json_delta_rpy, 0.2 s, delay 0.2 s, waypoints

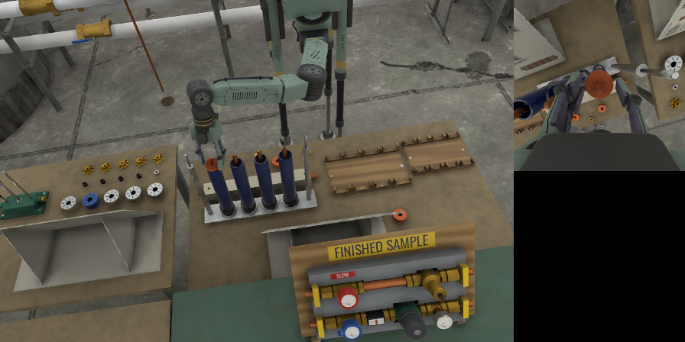R 719 -425 997, 23 -8 -97, -35 -94 0, 56. Base. Camera 1563 -223 2007, -61 -5 -79, 10 99 -13

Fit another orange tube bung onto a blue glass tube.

{"arm": {"position": {"x": -0.6, "y": 0.1, "z": 30.3}, "rotation": {"roll": 0.0, "pitch": -0.5, "yaw": 0.0}}, "base": {"forward": -0.2, "left": -0.3, "turn_left": 0.0}}
